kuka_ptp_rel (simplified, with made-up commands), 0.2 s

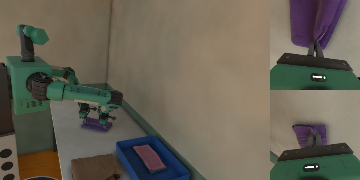R joints 83 27 -122 96 -121 38 135, 590 -76 41, 27 26 -93, -69 -62 -38, 7. L joints 75 21 -114 106 56 -78 47, 482 73 43, 19 17 -97, -73 -63 -25, 8. Torso joints 743. Base. Camera -173 -1333 889, 61 73 -32, 79 -61 11

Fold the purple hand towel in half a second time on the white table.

R: PTP_REL {A1 -0.06, A2 0.00, A3 -0.01, A4 -0.03, A5 -0.07, A6 -0.03, A7 0.03}
R: GRIP(4.1)
L: GRIP(5.4)
